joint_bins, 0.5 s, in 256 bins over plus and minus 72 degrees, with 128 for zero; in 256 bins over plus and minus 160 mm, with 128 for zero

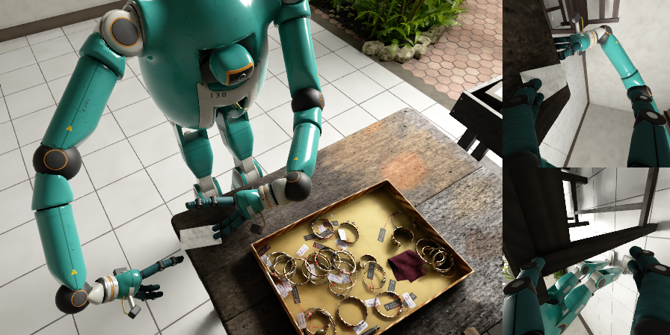R joints 52 60 -77 40 -23 77 -130, 437 -372 709, -1 80 -60, 0 -60 -80, 126, tips 0 -72 146, 12 71 147, -12 71 146. L joints 61 1 -33 58 -85 68 -78, 430 -230 880, -30 -90 -32, -13 -30 95, 126, tips 0 75 145, 12 -73 147, -12 -73 146. Torso joints 465. Camera 839 -343 1603, -54 31 -78, 51 86 0

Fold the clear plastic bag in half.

128 129 128 129 128 128 128 254 128 128 128 128 128 128 128 128 128 110 123 127 147 113 95 145 255 128 128 128 128 127 127 128 127 128 128
